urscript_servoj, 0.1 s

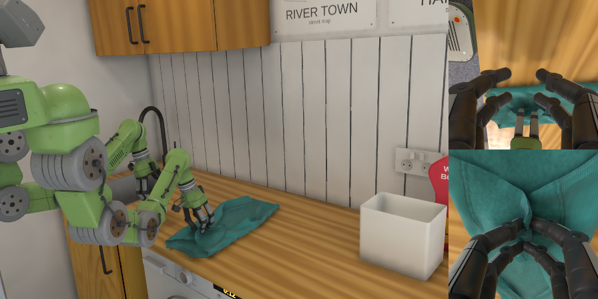R joints -26 19 28 66 116 135 56, 582 -15 945, 21 -15 -97, -7 98 -17, 0, tips 19 -3 147, 18 14 146, -18 6 147, -18 -5 148. L joints 3 -10 76 55 74 -150 -110, 535 175 1030, 14 -17 -98, 99 10 12, 30, tips 18 23 146, 18 -23 147, -18 -23 147, -18 23 147. Torso joints 760. Base. Camera -259 -978 1567, 68 68 -27, 69 -72 -8
servoj([-0.4562, 0.3375, 0.4875, 1.1599, 2.0291, 2.3481, 0.9812]) # right
rq_move(254) # right
set_thumb([0.019, -0.003, 0.147]) # right
set_index([0.018, 0.014, 0.146]) # right
set_middle([-0.018, 0.006, 0.147]) # right
set_ring([-0.018, -0.005, 0.148]) # right
servoj([0.0488, -0.1738, 1.3344, 0.9642, 1.2838, -2.6257, -1.9215]) # left
rq_move(195) # left
set_thumb([0.018, 0.023, 0.146]) # left
set_index([0.018, -0.023, 0.147]) # left
set_middle([-0.018, -0.023, 0.147]) # left
set_ring([-0.018, 0.023, 0.147]) # left
set_torso([0.760])
set_base([0.000, 0.000, 0.0000])

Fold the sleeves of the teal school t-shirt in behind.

rq_move(215) # right
set_thumb([0.019, -0.020, 0.147]) # right
set_index([0.018, 0.020, 0.146]) # right
set_middle([-0.018, 0.020, 0.147]) # right
set_ring([-0.018, -0.019, 0.147]) # right
rq_move(194) # left
set_index([0.018, -0.023, 0.146]) # left
